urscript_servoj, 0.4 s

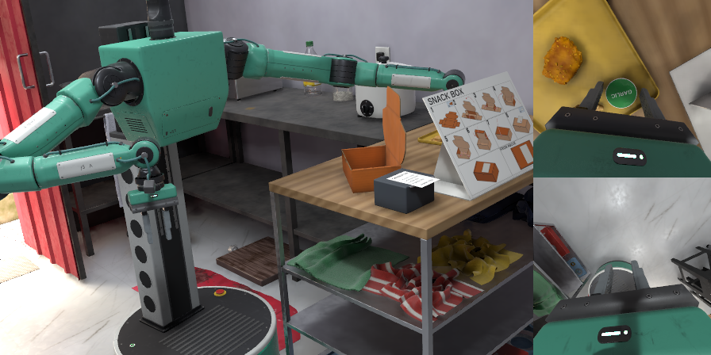R joints 11 71 -27 136 59 -93 78, 383 -361 43, 10 -7 -99, -46 -89 2, 34. L joints 63 57 -60 38 70 -69 21, 665 761 23, 20 17 -96, 66 -75 1, 68. Torso joints 610. Base. Camera 1541 -1185 629, -65 69 -32, 74 66 -10
servoj([0.1939, 1.2399, -0.4687, 2.3722, 1.0333, -1.6178, 1.3701]) # right
rq_move(176) # right
servoj([1.1045, 0.9885, -1.0424, 0.6718, 1.2238, -1.1995, 0.3694]) # left
rq_move(98) # left
set_torso([0.610])
set_base([0.000, 0.000, 0.0000])

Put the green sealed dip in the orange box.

rq_move(104) # left
set_base([0.000, 0.000, -0.0002])
